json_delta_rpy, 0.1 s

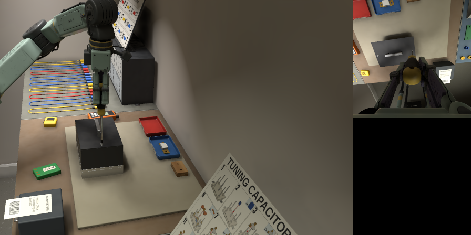R 609 -54 294, -2 1 -100, -14 -99 -1, 31. Base. Camera 473 -1078 750, 31 84 -45, 95 -31 7

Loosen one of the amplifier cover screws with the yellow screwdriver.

{"arm": {"position": {"x": -0.1, "y": -0.1, "z": -0.5}, "rotation": {"roll": 0.0, "pitch": 0.0, "yaw": 11.4}, "grip": 0.18}}
